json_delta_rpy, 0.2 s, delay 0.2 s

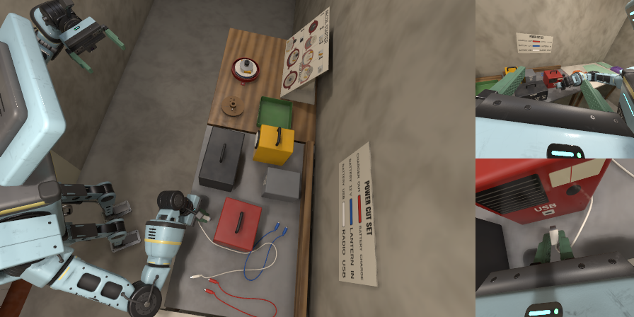R 514 -311 856, 45 -37 -81, -65 -76 -2, 17. L 404 184 1291, 40 -91 -8, -92 -40 -6, 110. Base. Camera 459 -467 1912, 26 30 -92, 90 -43 11

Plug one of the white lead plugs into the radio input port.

{"right": {"grip": 0.00}}
